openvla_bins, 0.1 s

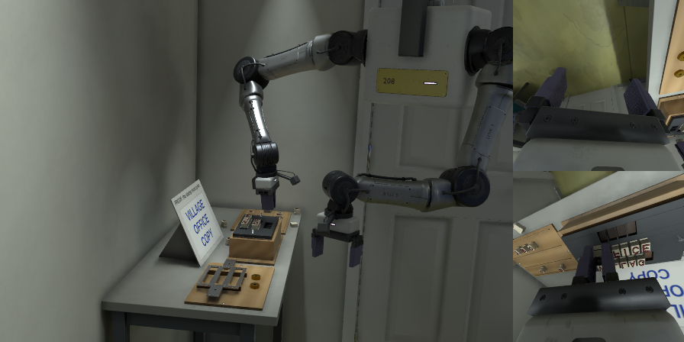R 41 111 1891, 7 96 28, -31 29 -91, 13. L 196 209 1420, -3 98 19, -79 -15 60, 94. Base. Camera 612, 3 -98 -19

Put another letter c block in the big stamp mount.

129 133 128 128 119 126 0 128 128 128 128 128 128 255 128 128 128
